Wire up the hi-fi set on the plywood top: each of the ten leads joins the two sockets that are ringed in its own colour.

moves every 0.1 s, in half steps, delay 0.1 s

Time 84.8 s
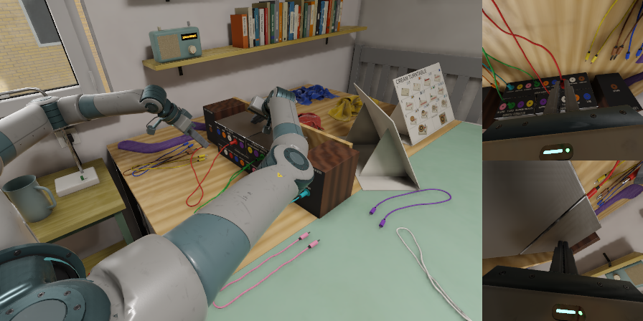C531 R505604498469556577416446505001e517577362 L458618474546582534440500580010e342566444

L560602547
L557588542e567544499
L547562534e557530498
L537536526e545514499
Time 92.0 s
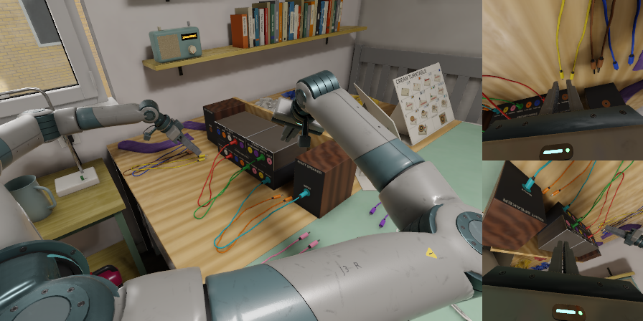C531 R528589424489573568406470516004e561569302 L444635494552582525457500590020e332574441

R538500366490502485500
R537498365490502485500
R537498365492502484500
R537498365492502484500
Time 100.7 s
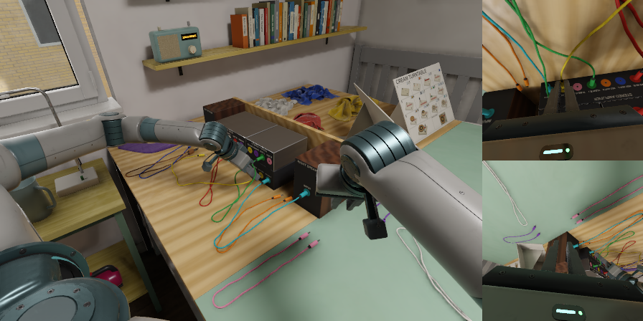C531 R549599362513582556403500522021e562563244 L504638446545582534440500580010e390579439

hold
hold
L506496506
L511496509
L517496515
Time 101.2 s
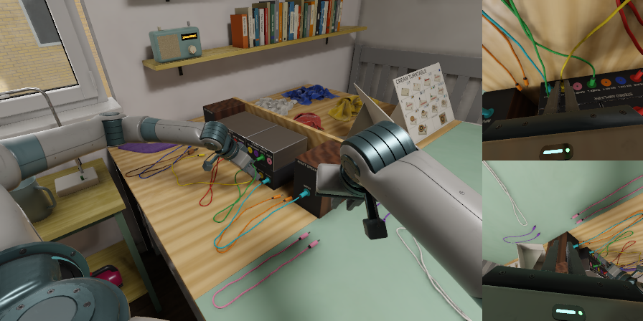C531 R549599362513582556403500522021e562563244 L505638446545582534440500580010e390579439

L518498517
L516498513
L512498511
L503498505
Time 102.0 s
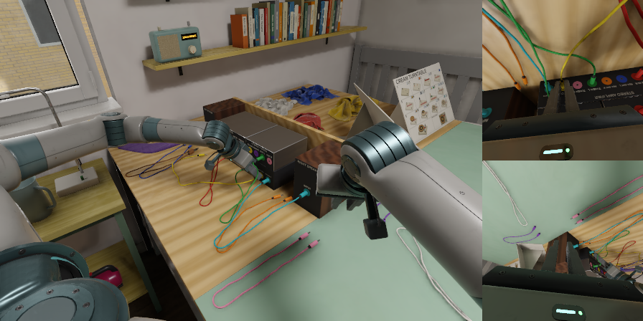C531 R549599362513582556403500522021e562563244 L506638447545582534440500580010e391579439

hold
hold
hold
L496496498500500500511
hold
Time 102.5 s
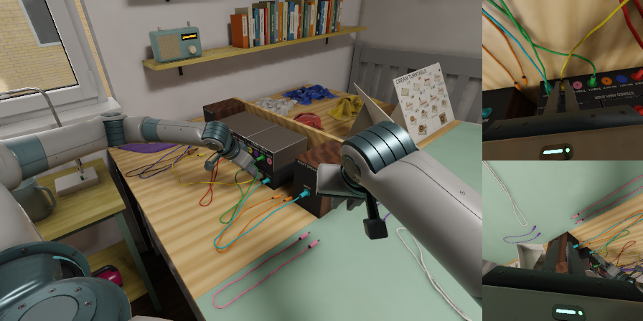C531 R549599362513582556403500522021e562563244 L506638447546582535440500580010e391580439

hold
L497498499
L493492497
L486480490
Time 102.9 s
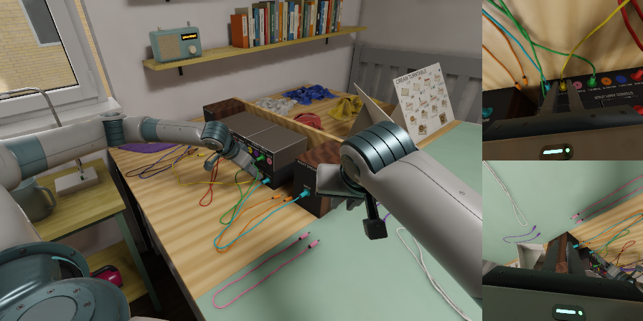C531 R549599362513582556403500522021e562563244 L506638447546582535440500580021e391580439

L473456482e485470510
L462432472
L452412465
L444402460
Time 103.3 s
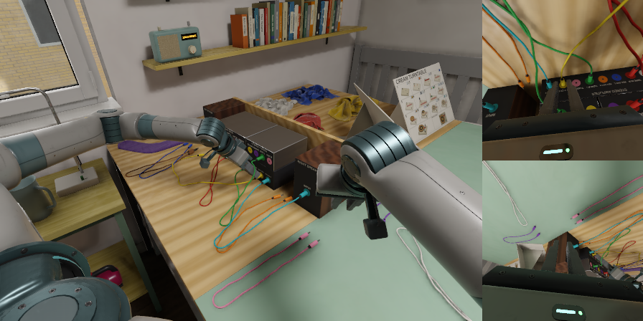C531 R549599362513582556402500522021e562563244 L503633445546582535440500580021e388576440

L448396470
L458390492498498501500
L479392526498496501500e486436507
L500402558500494500500e499440503
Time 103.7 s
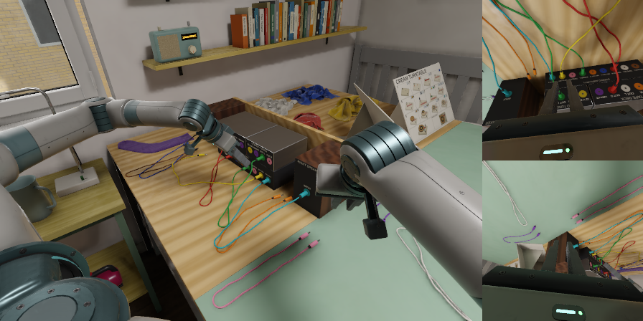C531 R549599362513582556402500522021e562563244 L494616440546582535440500580021e383567443

L517412583500494500500e511446498
L525418591500494500500e518452495
R497498499 L526420593500494500500
L524422590500494500500
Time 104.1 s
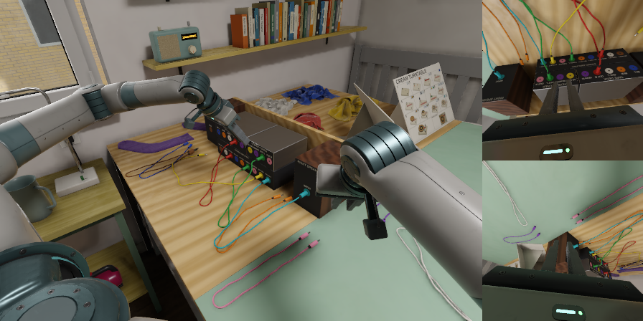C531 R549599362513582556403500522021e562564244 L496600451544582536437500578021e383557443

L520434576
L514448560502496499500
L509464539
hold
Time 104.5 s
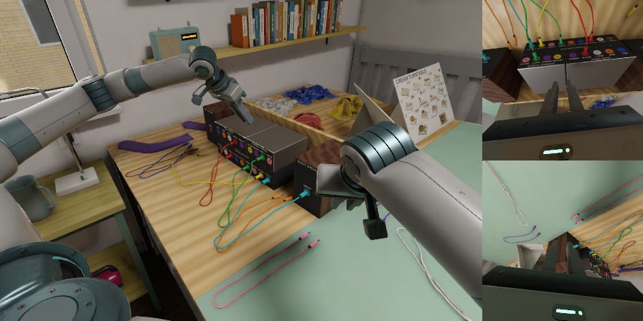C531 R549599362513582556403500522021e562563244 L500589465543582537435500576021e387551441

hold
hold
hold
L496498501
hold
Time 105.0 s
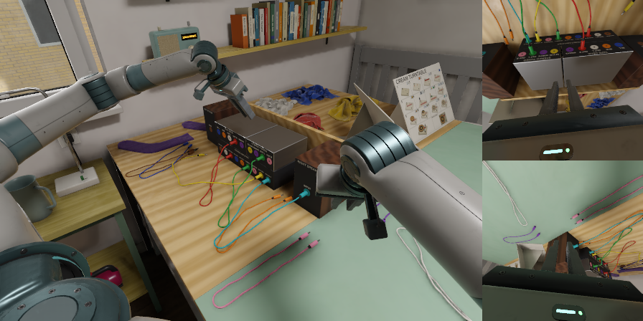C531 R549599362513582556403500522021e562563244 L501587468543582538435500576021e388550441

L494498502
hold
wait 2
B500501501
B504508508
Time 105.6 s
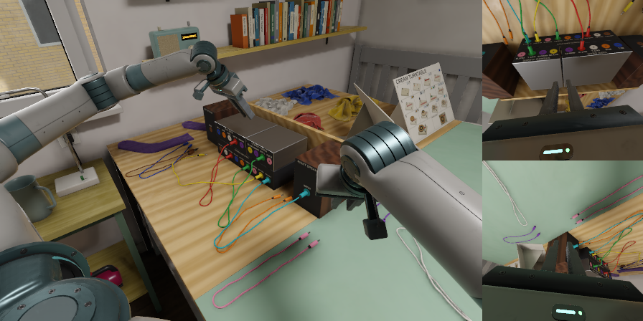C531 R549599362513582556403500522021e562563244 L501587468543582538435500576021e388550441

B511521520
B518536533
B523547543
B524552547
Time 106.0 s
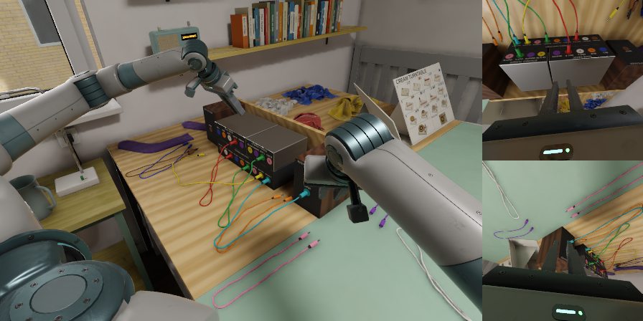C531 R545599370510581557402499519021e560563260 L492586475541582540432499573021e376550447

B523549545
B518539536
B512524524
hold
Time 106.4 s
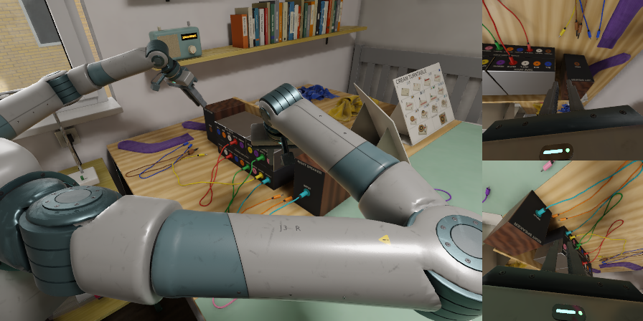C531 R516599413503582557400500505021e551563298 L450587509537582544422501563021e345550462

hold
hold
hold
hold
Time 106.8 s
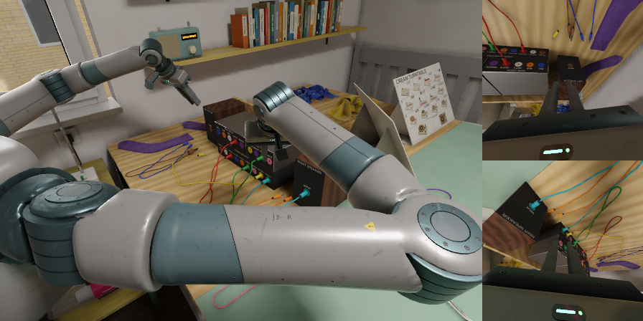C531 R515599415502582558400500503021e549563302 L447586510535582545422500562021e341550463

hold
hold
hold
hold
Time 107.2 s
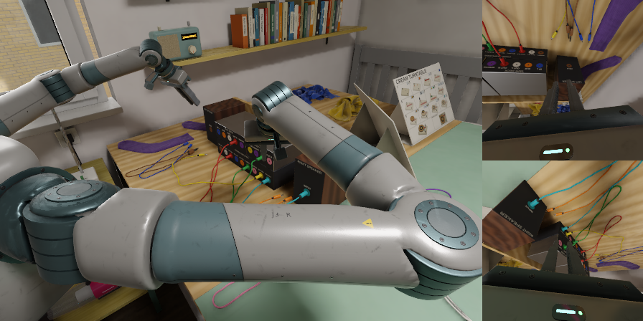C531 R514599416502582557400500503021e549563303 L446587511535582545421500562021e341550463

hold
hold
hold
L492516498498500501496
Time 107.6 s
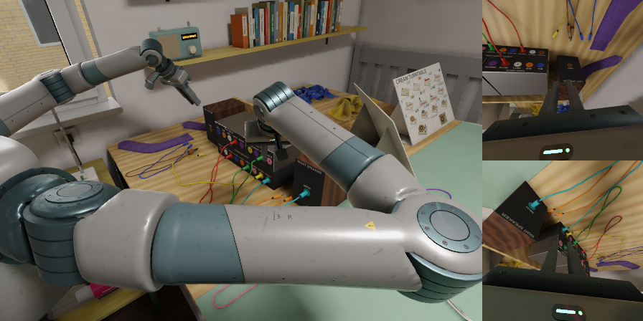C531 R515599416502582557400500503021e549563303 L447587511535582545421500562021e341550463

L485538496
L473572496495500503500
L462600497493500504500
L456618496492500506500
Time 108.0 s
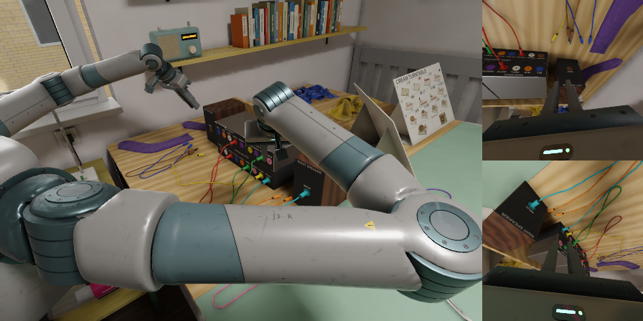C531 R515599416502582557400500503021e549563303 L445592511534583544421500562017e340553463

L453628495492498506500e469566501
L453630495492498506500e471560500
L453630495490498507500
L456620496492500506500
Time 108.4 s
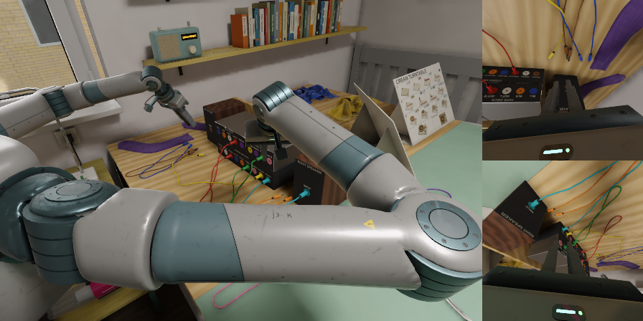C531 R514599416502582557400500503021e549563303 L439610510532586541421500561017e334564464

L463602496492500506500
L472574497
L479546497497500502500
L489524498
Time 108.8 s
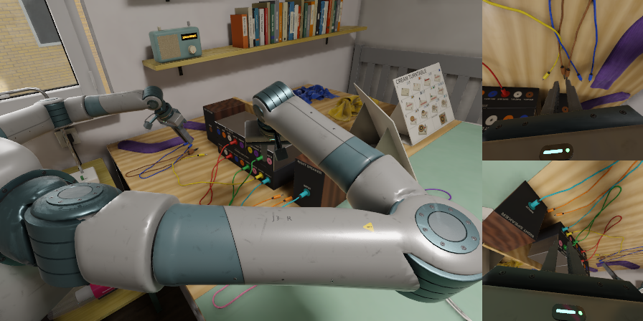C531 R514599416502582557400500503021e549564303 L432632510528589536421500561017e330573463

L493512497
L496506498
hold
hold
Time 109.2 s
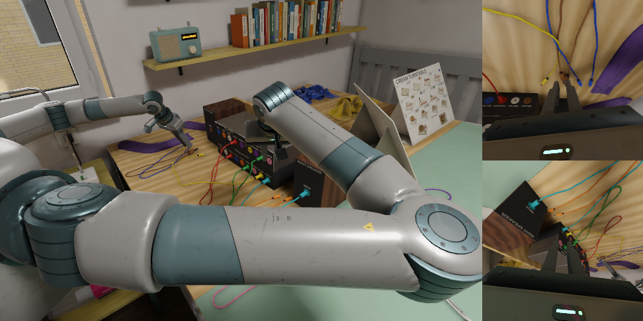C531 R514599416502582557400500503021e549564303 L430635510528589536421500561017e329575463

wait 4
L499498498
hold
hold
Re499490503 L494508492505498497500
L491518487512496492500
L487528480517494489500
L487532480519494485500
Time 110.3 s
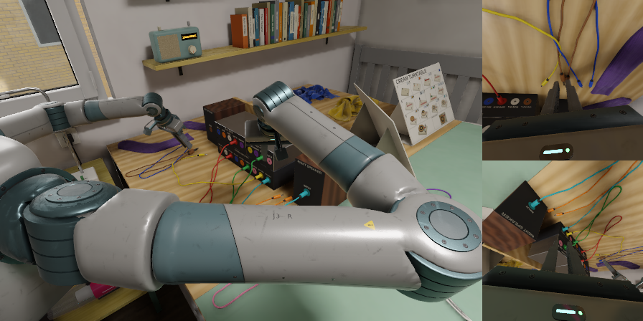C531 R515599416502582557400500503021e549563302 L430637509529588538420500560017e328575462

L491530487514496488500
L498526497
L503522505
L506520508
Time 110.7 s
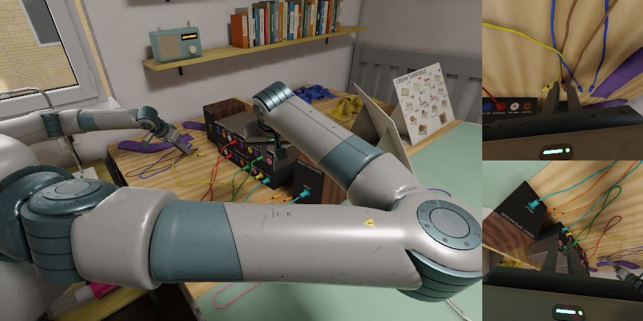C531 R514599416502582557400500503021e549563302 L429642507533582546419500558017e322581461

L504514507
L501506504500500500512
L495500503
L492500506
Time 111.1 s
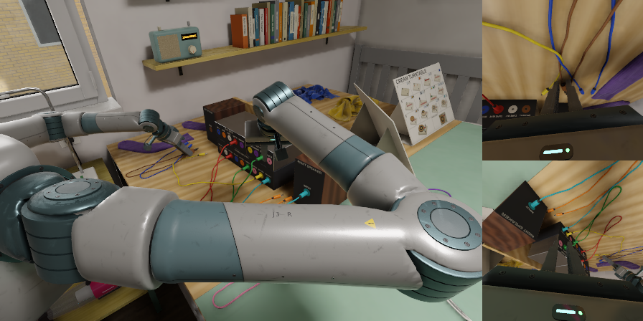C531 R515599416502582557400500503021e549563302 L430645508533582546419500558028e324583461

L494500509
L496500512
hold
hold
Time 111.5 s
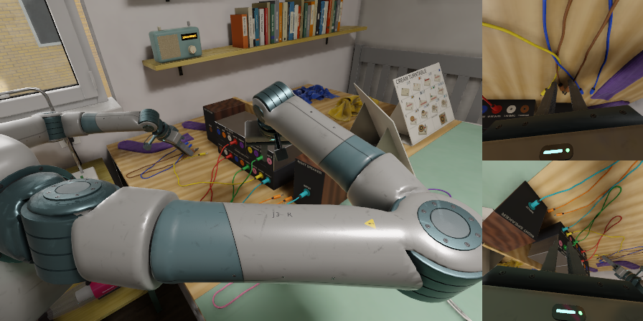C531 R515599416502582557400500503021e549563302 L429645509534582546419500558029e323583461

L503500501
L510500501500500500491
L512500504
L512500507
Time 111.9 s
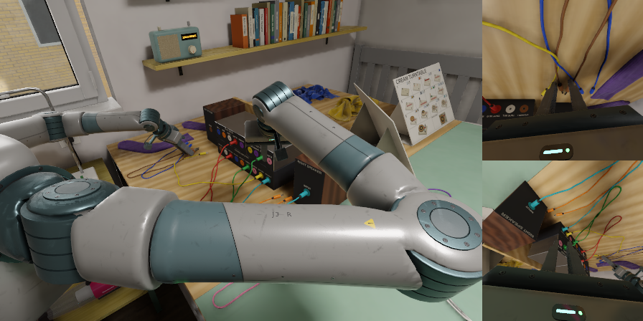C531 R514599416502582557400500503021e549563302 L430645510534582546419501558022e324583461

L506500506
hold
hold
hold
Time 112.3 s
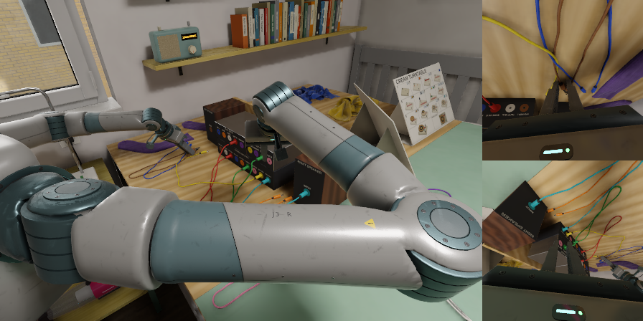C531 R514599416502582557400500503021e549563302 L432645510534582546419501558020e326583461

hold
L504502502
L511502505502500499480
hold
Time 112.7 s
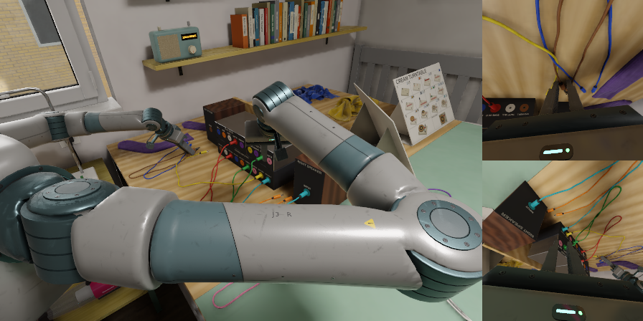C531 R514599416502582557400500503021e549563302 L432645510534582546419501558020e326583461

hold
hold
hold
hold
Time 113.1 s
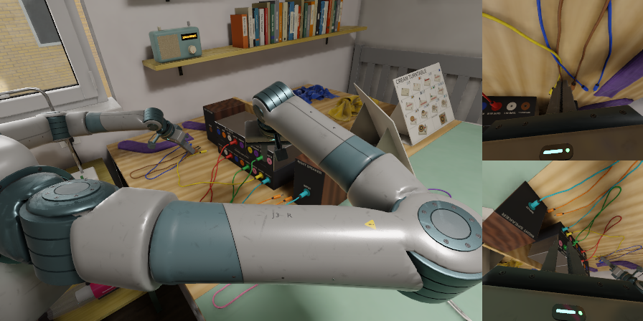C531 R514599415502582557400500503021e549563302 L433644511534582547419501558003e327583461

hold
L496494501499506503500
L496480498499516503500e491480504
L504470485501528502500e484470506
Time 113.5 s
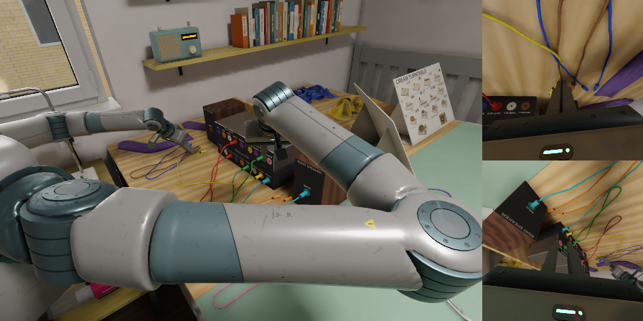C531 R514599416502582557400500503021e549563303 L434644511535582546419501559003e327583461

L516466470500538500500e483474504
L531476453499544498500e495482503
L543488445499546498500e506494501
L548498442500546500500
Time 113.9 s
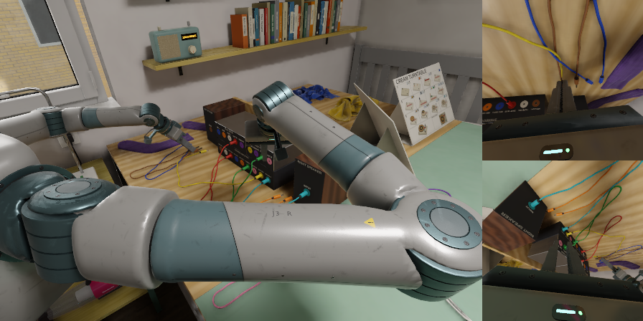C531 R514599416502582557400500503021e549563302 L436640507542582539432500573003e325579462

L548502442500544500500
L539510450500534500500
L528516459499522498500
L519526471499512498500
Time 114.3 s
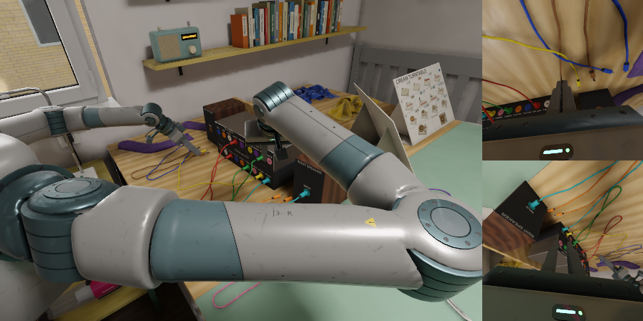C531 R515599416502582557400500503021e549562302 L444640498550582527453500588003e327579462

L511528481500504500520
L505520489500502500500
L501510494
hold
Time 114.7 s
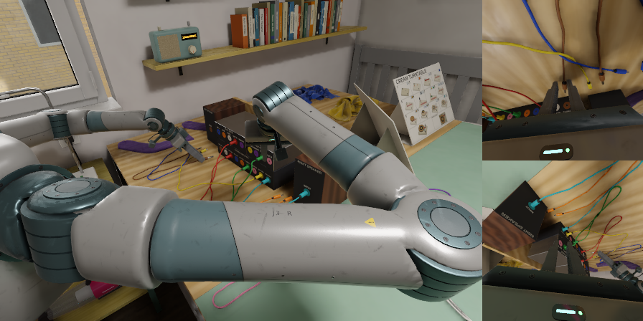C531 R514599416502582557400500503021e549562302 L447645494552582524457500590023e329581461

L499498498
L500486500498500504500
L503472501497500509500
L504456502493500514500
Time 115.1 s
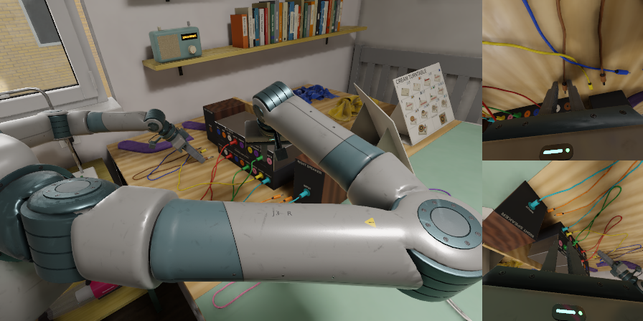C531 R514599416502582557400500503021e549562302 L447645494551582524457500590023e329582461

L504450502492500517500
L504456502493500514500
L503466501495500511500
L498480501497500507500
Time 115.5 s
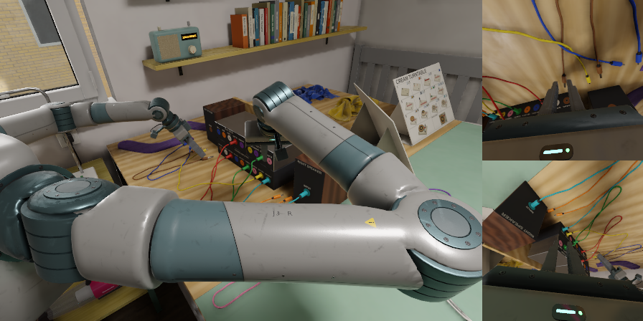C531 R515599416502582557400500503021e549562302 L448638494544587521457500590023e335575462

L497488499498500504500
hold
hold
hold
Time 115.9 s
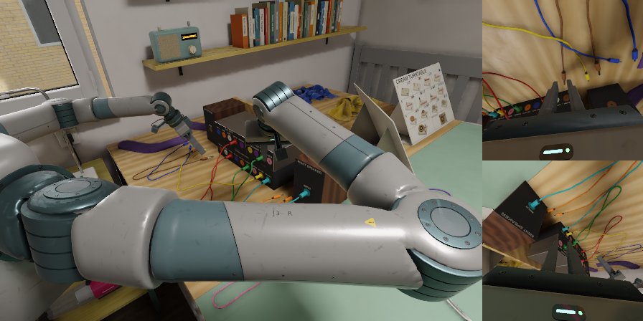C531 R514599416502582557400500503021e549562302 L448635494541589519457500590023e337572463

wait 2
L498508504500504500500
L499520506500508500500
L500532507500510500500e508514497
L499538506500510500500
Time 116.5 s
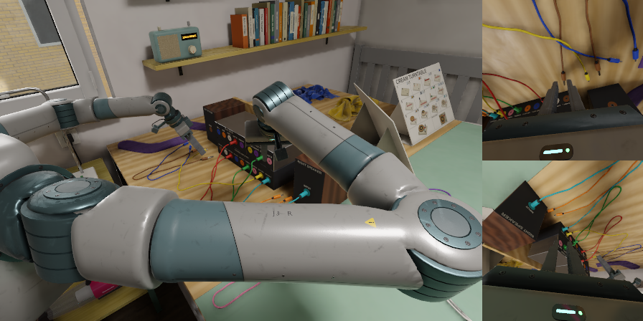C531 R514599416502582557400500503021e549562302 L448637495541589518459500591023e338573462

L499538506
L499534503
L500526500
L499516498
